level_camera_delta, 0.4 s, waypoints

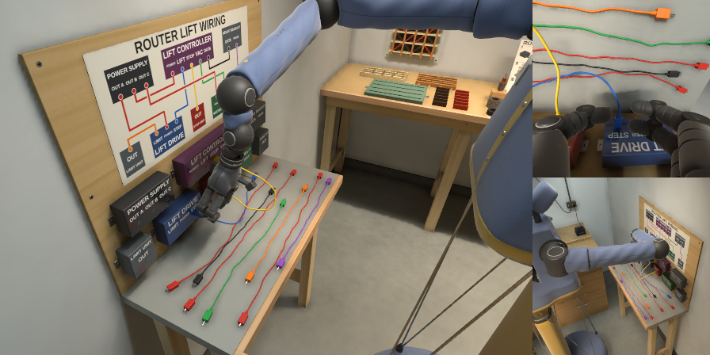R -148 643 736, -30 95 3, -43 -10 -90, 24, tips 0 -24 159, 15 23 160, -15 22 160. Base. Camera 768, 0 58 81, 100 0 0

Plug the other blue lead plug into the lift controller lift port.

R505499497500500499501t500500500i500500500m500500500
